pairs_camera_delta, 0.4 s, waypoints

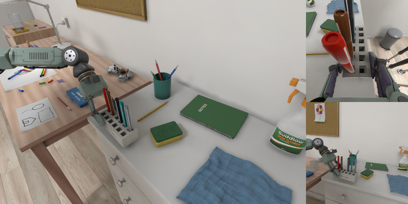R -154 52 625, 50 86 -2, -76 43 -49, 59. Camera 461, -5 -79 -61

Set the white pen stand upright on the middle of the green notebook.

position x=-1 y=-8 z=-6 rotation rx=-0.2 ry=+0.1 rz=-0.1 grip=-9
